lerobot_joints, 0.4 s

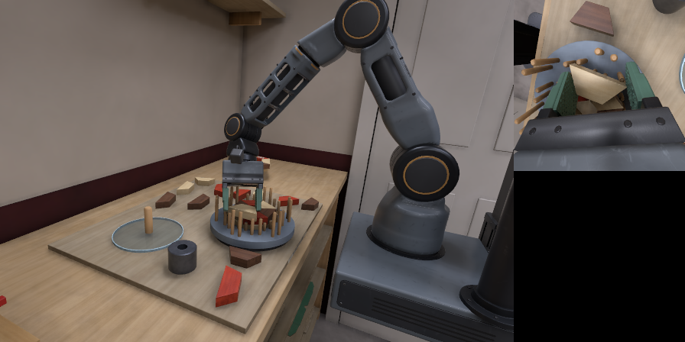R joints -3 24 116 31 58 42, 415 102 100, -25 43 -87, 87 49 -1, 64. Torso joints 526. Base. Camera 149 664 373, 37 -88 -29, -91 -40 7
{"j1.pos": -3.0, "j2.pos": 24.2, "j3.pos": 116.5, "j4.pos": 31.1, "j5.pos": 58.1, "j6.pos": 42.4, "grip.pos": 68, "t1.pos": 525.7, "forward.pos": 0.0, "left.pos": 0.0, "turn_left.pos": 0.0}

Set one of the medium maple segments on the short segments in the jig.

{"j1.pos": -3.0, "j2.pos": 24.2, "j3.pos": 116.6, "j4.pos": 31.3, "j5.pos": 57.9, "j6.pos": 42.2, "grip.pos": 84, "t1.pos": 525.6, "forward.pos": 0.0, "left.pos": 0.0, "turn_left.pos": 0.0}
